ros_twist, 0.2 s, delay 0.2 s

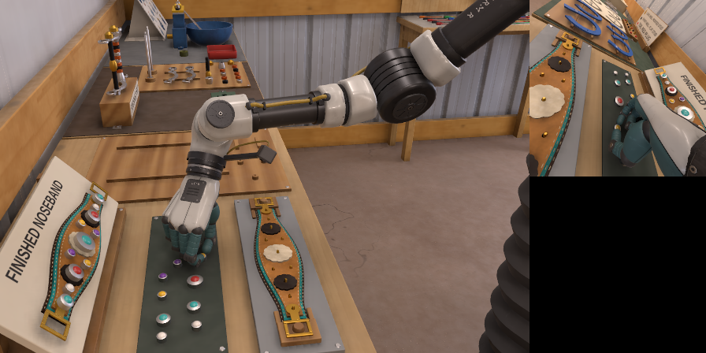R 499 -426 -3, 2 2 -100, 76 65 3, 2, tips 18 34 106, 18 58 108, 7 43 71, -10 40 63, -21 39 57. Base. Camera 749 207 498, -45 -77 -46, -86 51 0

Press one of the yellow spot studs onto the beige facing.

twist: {linear: {x: 0.000, y: 0.000, z: 0.000}, angular: {x: 0.00, y: 0.00, z: 0.00}}
gripper: {position: 0.000}
thumb: {thumb_x: 0.000, thumb_y: 0.000, thumb_z: 0.000}
index: {index_x: 0.000, index_y: 0.000, index_z: 0.000}
middle: {middle_x: 0.000, middle_y: 0.000, middle_z: -0.014}
ring: {ring_x: 0.000, ring_y: 0.005, ring_z: -0.004}
little: {little_x: -0.002, little_y: -0.001, little_z: -0.008}
cmd_vel: {linear: {x: 0.000, y: 0.000}, angular: {z: 0.00}}
